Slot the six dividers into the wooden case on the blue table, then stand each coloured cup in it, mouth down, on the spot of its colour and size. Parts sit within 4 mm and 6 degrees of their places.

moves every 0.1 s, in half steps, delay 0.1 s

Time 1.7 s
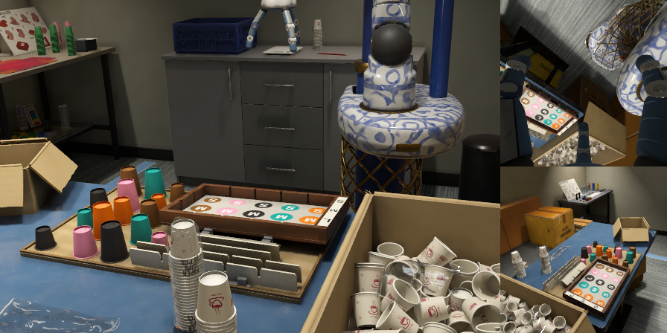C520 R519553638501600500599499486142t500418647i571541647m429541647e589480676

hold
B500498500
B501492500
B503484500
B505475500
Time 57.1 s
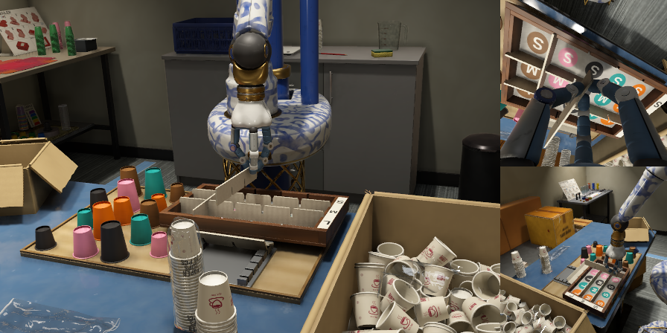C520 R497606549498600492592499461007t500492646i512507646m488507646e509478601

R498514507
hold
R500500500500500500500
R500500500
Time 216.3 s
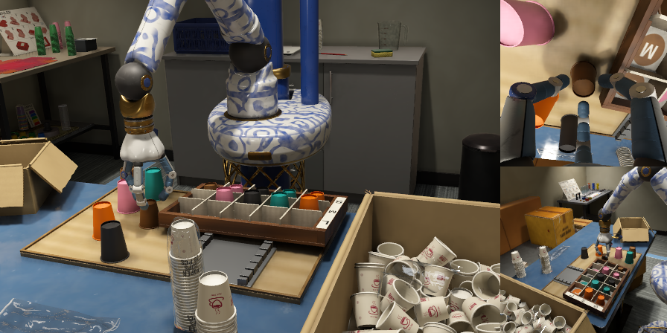C520 R441616532501600500582499442044t500470647i526515647m475514647e473496580

Rt500505500i496497500m505497500
R500502500t500505500i496497500m505497500
Rt500505500i496497500m505497500
R500500500t500501500i499499500m502499499
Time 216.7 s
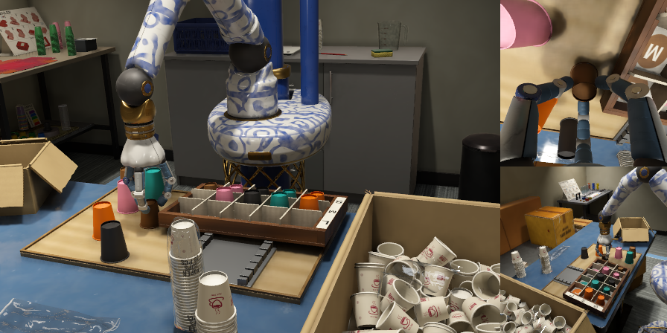C520 R441618532501600500582499442033t500476647i522513647m480511647e472497579

R500498500t500503498i495498498m505497497
R500490500
R501478501
R504458502499496501500i496498498
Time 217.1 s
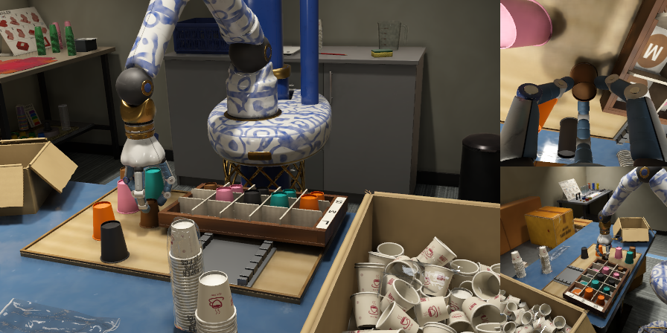C520 R442617532501600500582499442031t500477646i522512647m481511647e473495580

R511440506499492501500
R533432515497484503500
R559438524494480503500
R580458532494476503500
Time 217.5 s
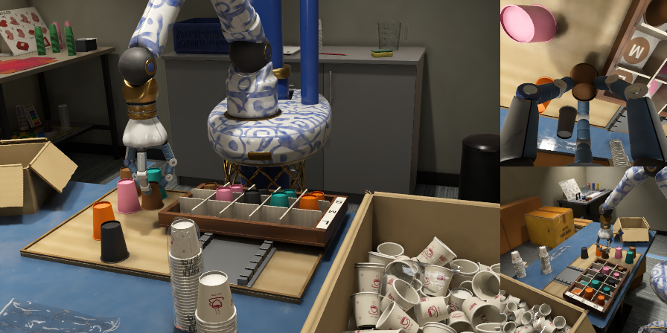C520 R445606534499600498585500447030t500477646i521512646m481511646e476489586

R587480537496476501500
R581496534496480501500
R568504529497486500500
R546510520497492500500
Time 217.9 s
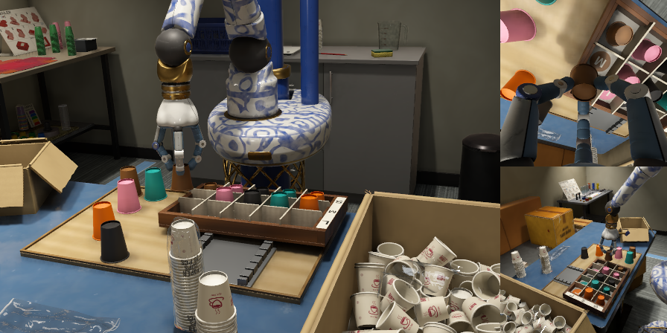C520 R461601541498600494592499462030t500477646i521512646m481510646e485481597

R525514509500496500500
R510510505
hold
hold
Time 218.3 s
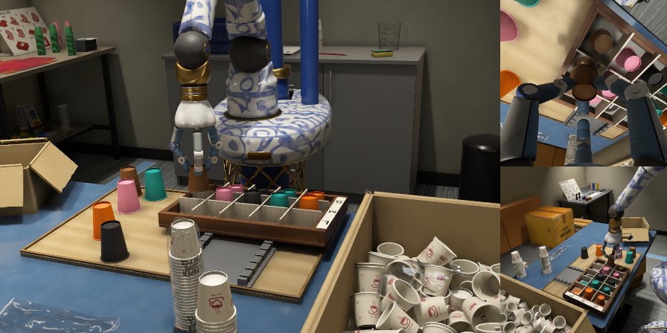C520 R468603544498600493594500465030t500477646i521512646m482510646e487480599

Ri497497499m503498499
hold
R500506497500500497500
R500514494
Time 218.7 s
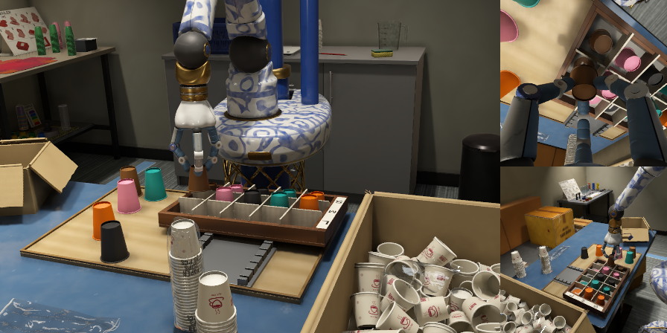C520 R468603544498600493594499465030t500477646i521512646m482510646e487480599

R497524494
R499532496
R500536497499500499500
R500536497
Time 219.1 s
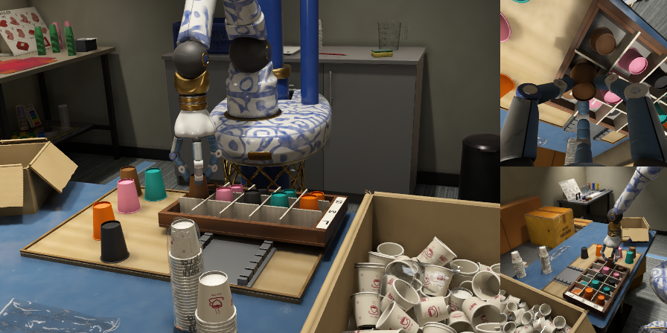C520 R468609543499600493594498465030t500477646i522511646m482510646e485482595

R499528499
R499520499
R500510500
R500504500
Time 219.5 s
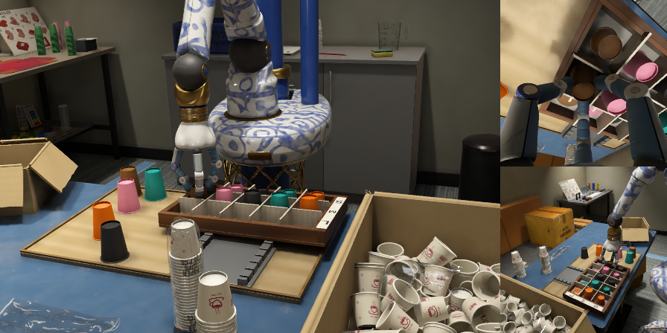C520 R468614542500600493594498465030t500477646i522511646m482510646e483485590

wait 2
Ri497499499m502499499
Rt500501500i499500500m501500500
Rt500499500i501500500m499500500
Rt500498500i502501500m499501500
Rt500497500i502501500m498501500
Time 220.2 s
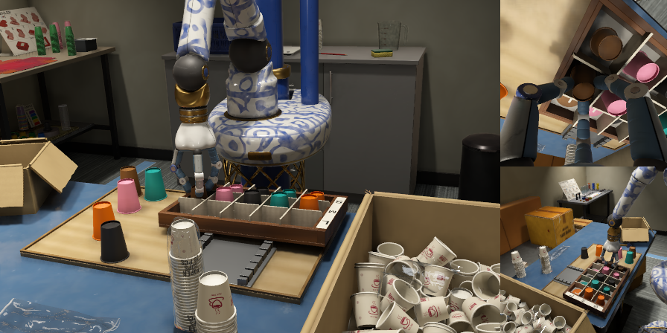C520 R468615542500600492594498465032t500476646i523512646m480511646e483485590

Ri502501500m498501500
Rm498501500
Rt500499500i500501500m497502500
hold
Rt500499500
Rm499501500
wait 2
R501488501t500494500i505503500m495503500
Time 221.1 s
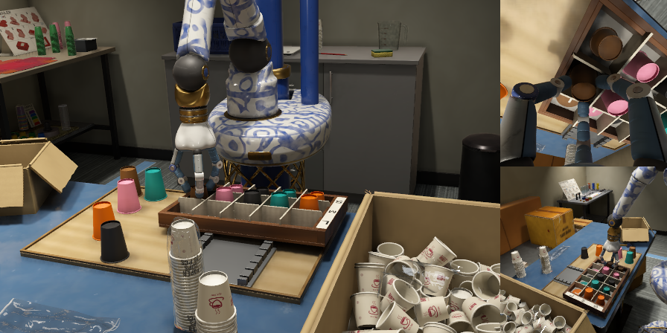C520 R468615542500600492594498465038t500473646i524513646m477513647e483485590

R497476500t500491500i508505500m492505500
R476466492500504500500
R450464481503510500500
R425472469504520499500
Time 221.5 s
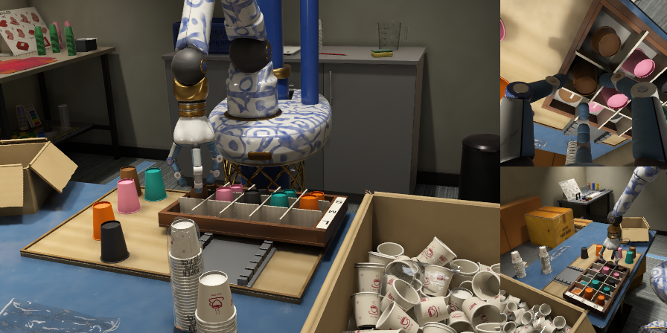C520 R466610542500600492593498465053t500465646i530517646m471517647e483483593

R408484460504528499500
R398492456504532499500e467534459
R398494456504532499500
R400496454504532499500
